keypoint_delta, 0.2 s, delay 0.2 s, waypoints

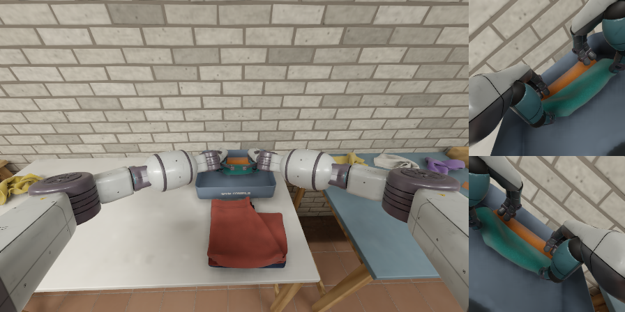R 104 640 734, -1 95 31, -14 -31 94, 44, tips 21 26 153, 30 90 155, 6 90 155. L -66 639 733, 1 95 31, -15 31 -94, 48, tips 21 -24 153, 30 -92 154, 5 -92 154. Base. Head 0 38. Camera 1502, 0 62 79, 100 0 0

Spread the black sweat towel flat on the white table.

R500485494502502499500494513t501495500i500506500m500505500 L500485494498503499500493514t500506500i500494500m500494500 B500500500
